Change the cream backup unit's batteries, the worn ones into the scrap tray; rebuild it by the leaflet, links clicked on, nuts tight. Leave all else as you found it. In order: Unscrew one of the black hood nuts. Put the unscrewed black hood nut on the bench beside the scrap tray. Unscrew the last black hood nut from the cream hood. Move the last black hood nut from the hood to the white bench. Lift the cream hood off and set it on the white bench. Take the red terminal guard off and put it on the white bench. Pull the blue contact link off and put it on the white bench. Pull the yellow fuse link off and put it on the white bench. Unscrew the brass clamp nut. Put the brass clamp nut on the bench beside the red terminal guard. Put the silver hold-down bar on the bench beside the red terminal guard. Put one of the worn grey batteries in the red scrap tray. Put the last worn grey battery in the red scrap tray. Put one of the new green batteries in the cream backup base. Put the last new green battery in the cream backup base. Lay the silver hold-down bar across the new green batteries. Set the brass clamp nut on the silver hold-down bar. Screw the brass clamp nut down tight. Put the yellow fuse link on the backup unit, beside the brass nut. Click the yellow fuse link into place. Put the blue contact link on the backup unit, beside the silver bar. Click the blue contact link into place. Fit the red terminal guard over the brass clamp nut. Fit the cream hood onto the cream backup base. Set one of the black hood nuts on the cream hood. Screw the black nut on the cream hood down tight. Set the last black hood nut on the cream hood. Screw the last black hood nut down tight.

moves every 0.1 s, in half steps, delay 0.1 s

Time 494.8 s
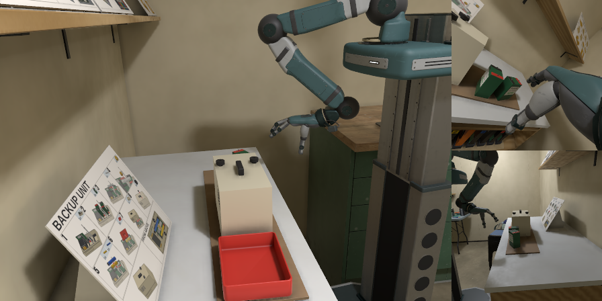C521 R548612555455588512417454532096t515488623i521606624m504606625e536516563

hold
R500498500
Re498498500
Re496500500
R498500500e496502502
R498500500e494502500
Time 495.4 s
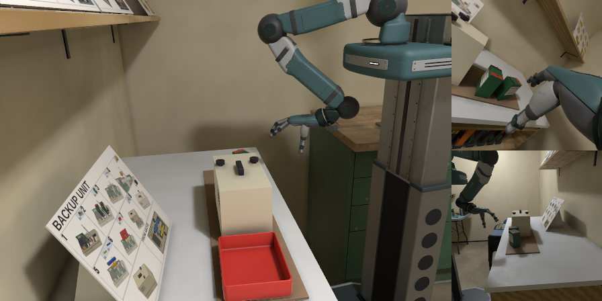C521 R548612555455589512417454532096t515488623i521606624m504606625e536516563

R498500500e496500500
Re498500502
hold
hold
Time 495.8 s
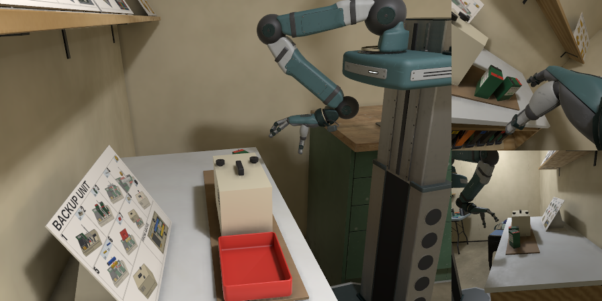C521 R547612555455589512417454532096t515488623i521606624m504606625e536516563

hold
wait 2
Ri498500500m500487500
Ri496500500m500461491
Ri495500500m501444468
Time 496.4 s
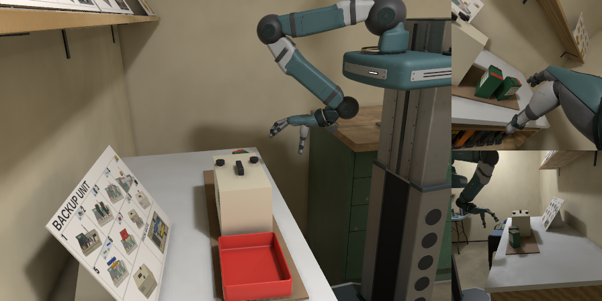C521 R547612555455589512417454532096t515488623i521606624m504603625e536516563

Rm502454454
Ri498500500m502478461
hold
Rm500499493
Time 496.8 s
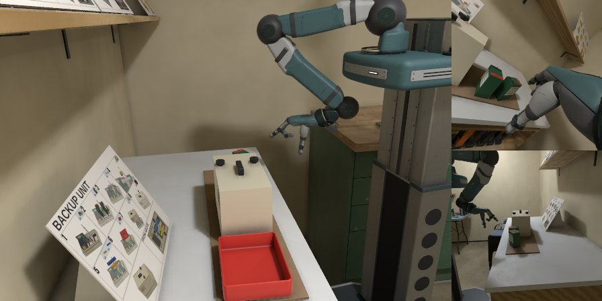C521 R547612555455589512417454532071t515488623i516604624m506544582e536516563

hold
R494498500500500498500t500509501i500491501m500500499
R480494500500498496500t500512501i500489501
R458488501500494494500t500515501i500486501
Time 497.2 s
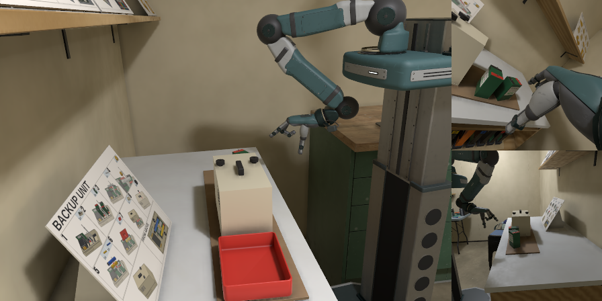C521 R547612555455589512417454532068t515490624i516603625m506543575e536515563

R432480499498492490500t500512500i500487500
R410472496498488488500t500513500i500487500
R400466488498486486500t500513500i500488500
R398462482498484484500t500512500i500489500
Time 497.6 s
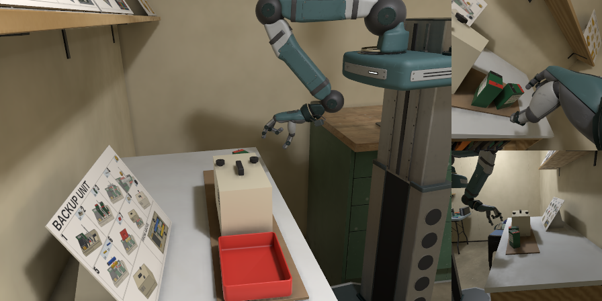C521 R534608555460591509413459527042t515507624i516584625m506544574e535497559

R399460472498484482500t500509500i500495500
R403458462500482482500t500502500i500496500
R409458452500480482500t500502500
R415458442500480482500t500504499i500493499m500500499
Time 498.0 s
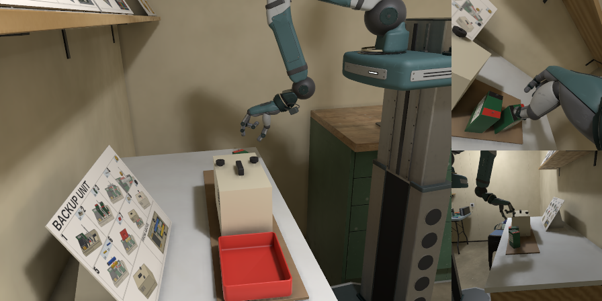C521 R514601550470595504406470517026t515519624i516575625m506544574e540473549

R423458432500480482500t500501500i499499500m500500499
R430460421500478482500m500499500
R440460413502476482500t500499500m500500501
R448462407502476482500i500501500
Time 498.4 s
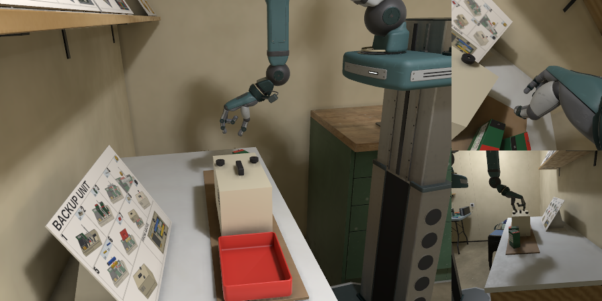C521 R498593537482598501402482503023t515520624i515572625m506543574e547458539

R456464401502476484500
R466470399502476486500
R474480399502478486500
R482492410502480488500
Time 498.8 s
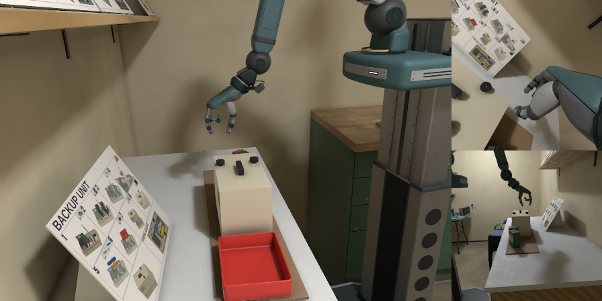C521 R489586518494600501401494486023t515520624i515573625m506544575e553453529

R491508436502486492500
R497514464
R500510484
R500502494500500500500
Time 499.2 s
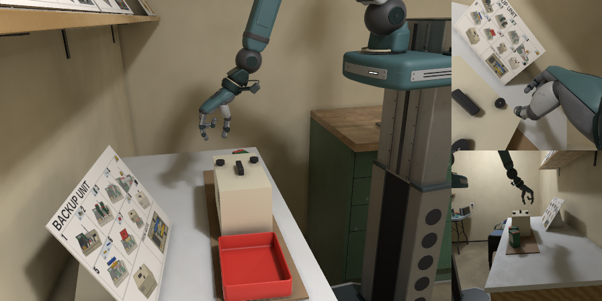C521 R487586504500600502403500476024t515520624i515573625m506544575e552454522

hold
R502500500500500500500
hold
R500500500
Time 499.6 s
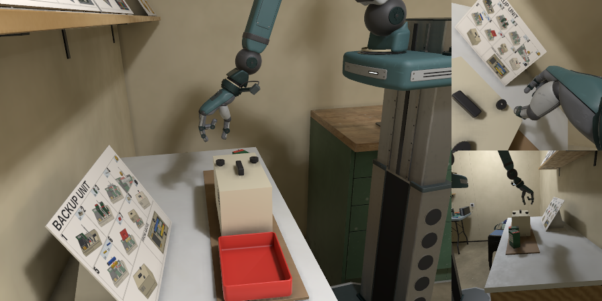C521 R487586504500600502403500476024t515520624i515573625m506544575e552454522

hold
hold
R508514492500498500500
R514530484500496500500
R516544482500494500500
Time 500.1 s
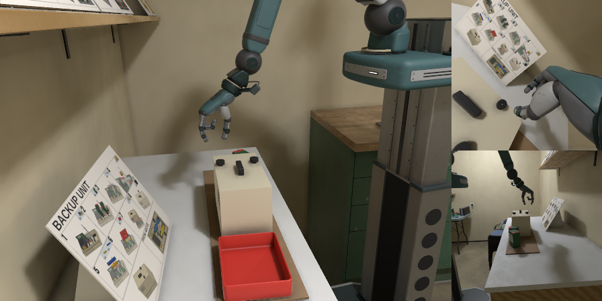C521 R487587503500600502403500475024t515520624i515573625m506544575e552455522

R514548484
R508550490500496502500
R504550496
R502546500500500500500
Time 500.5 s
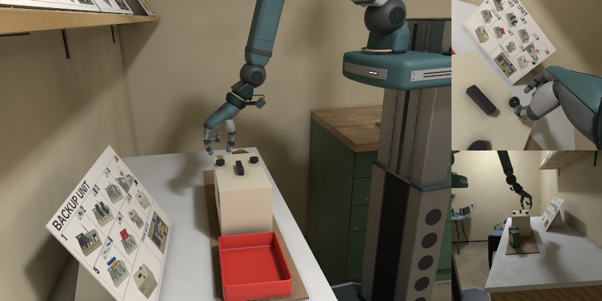C521 R490597500499600502404500472024t515520624i515573625m506544575e547462519

R500536500
R500522500
hold
hold
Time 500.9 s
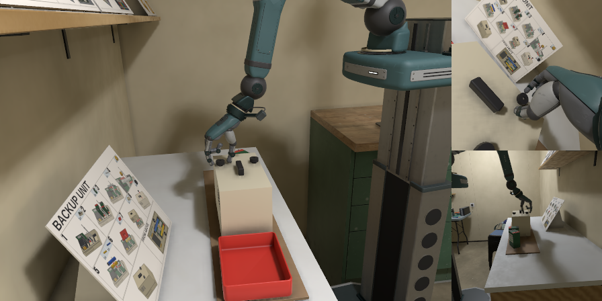C521 R490604500500600502404500472024t515520624i515573625m506544575e544468518

hold
Rt500504500i500495500
hold
Rt500504500i500495500
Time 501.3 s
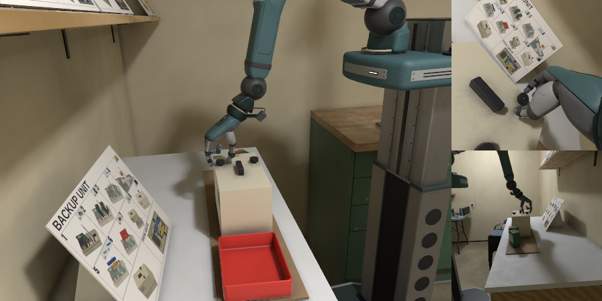C521 R490604500500600502404500472021t515522624i515571625m506544575e544468518

Rt500504500i500495500
Ri500495500
Rt500503500i500495500
Rt500503500i500499500
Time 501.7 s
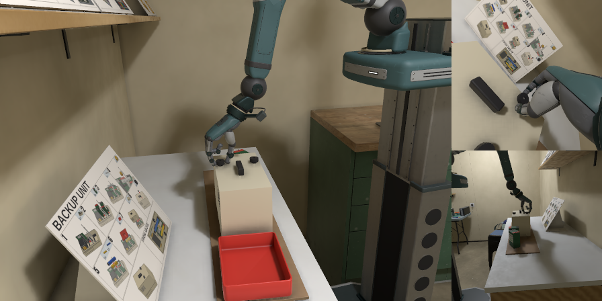C521 R490604500499600502404500472014t515526624i515566626m506544575e544468518

Rt500504500
hold
Rt500501500i500496499
Rt500505499i501491498m500500498
Rt501509497i502487496m500500497
Rt501510497i502487496m500500497
Rt501511497m500500497
Ri501488497m500500497
Rm500500497
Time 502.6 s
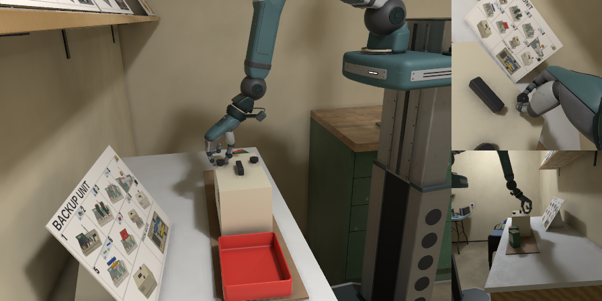C521 R490605500499600502404500472010t515529624i516564625m506544571e544468518

Rm500500497
hold
Rm500500497
hold
Rm500500497
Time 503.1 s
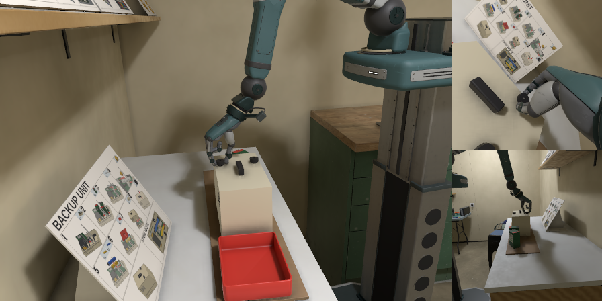C521 R490604500499600502404500472010t515529624i515564625m506544567e544468517

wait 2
Rt501506498i501494498m500500502
Rt500496500i500504500m500500503
Rt500495500i500505500m500500504
Rm500500503
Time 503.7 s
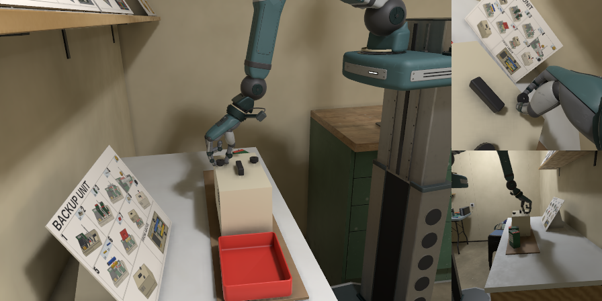C521 R490604500499600502404500472011t515528624i515565625m507544566e544468517

Rm500500503
hold
Rt500501500i500498500m500500502
Rt500506499i500493499
Rt501513498i501487498
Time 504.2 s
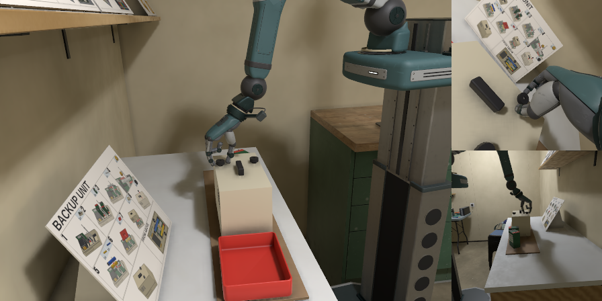C521 R490604500500600502404500472017t515524624i515569625m507544570e544468518

Rt501516497i502484497m500500501
Rt498513497i503485496
Rt498513497
Rt497514496i503485495
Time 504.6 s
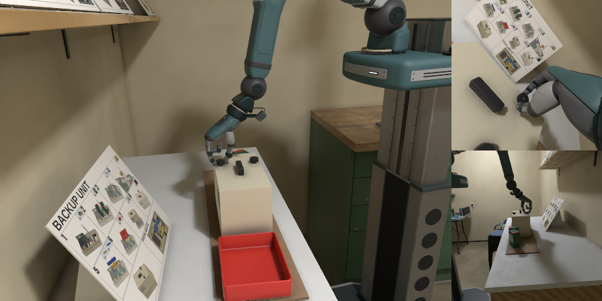C521 R490604500499600502404500472009t514530624i516564626m507544571e544468518

Ri504485495m500500501
Rt497515496i504485495
Rt498516497i504484495
Rt499517497
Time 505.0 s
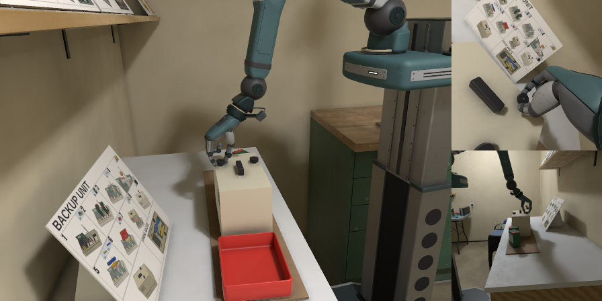C521 R490604500499600502404500472008t510530623i520563626m507544572e544468518

Rt500517498i500484496
Ri499484495
Rt496502500i503497500
Rt495499500i504500500
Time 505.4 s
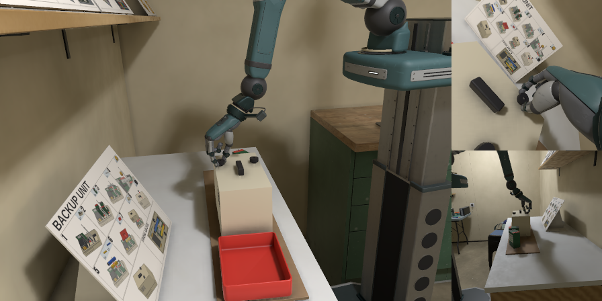C521 R490604500499600502404500472002t503534624i527560626m507544572e544468518

Rt496497500i503502500
Rt500495500i499504500
Rt507493500i493507500
Rt513492500i488507500
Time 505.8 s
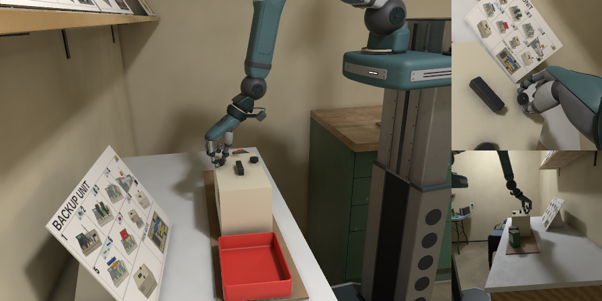C521 R490604500500600502404500472005t499532624i530561626m507544572e544468518

Rt514494500i488505500
Rt509500499i492498499
Rt505509498i497491498
Rt502515497i500485497
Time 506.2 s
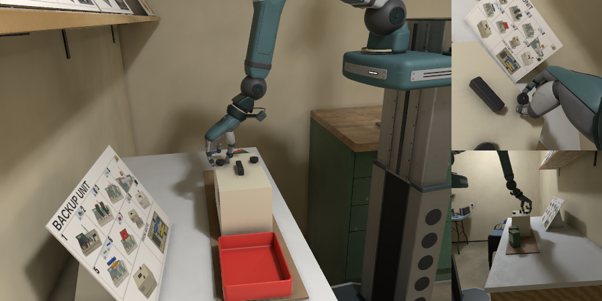C521 R490604500500600502404500472015t514525624i516568626m507544572e544468518

Rt499514497i502484496
Rt498513497
Rt498514497i504485496
Rt498514496
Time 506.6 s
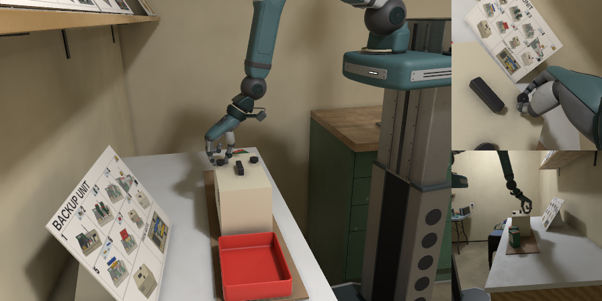C521 R490604500499600502404500472009t514530624i516564626m507544572e544468517

Rt497515496i504485495
Rt497516496i503484495
Rt498517497i503484495
Rt500517497i501483495
